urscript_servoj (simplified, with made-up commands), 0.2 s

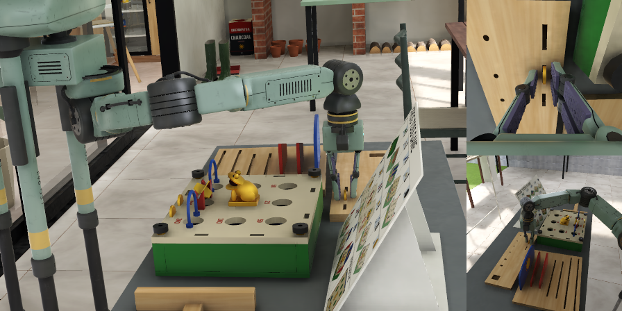R joints 50 103 -92 89 -77 88 127, 783 -48 37, 0 0 -100, -100 -2 0, 21. Torso joints 564. Base. Camera 876 -1640 611, -20 94 -29, 98 18 -7
servoj([0.8711, 1.8041, -1.6046, 1.5470, -1.3356, 1.5391, 2.2156])
rq_move(211)
set_torso([0.564])
set_base([0.000, 0.000, 0.0000])

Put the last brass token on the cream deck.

rq_move(254)
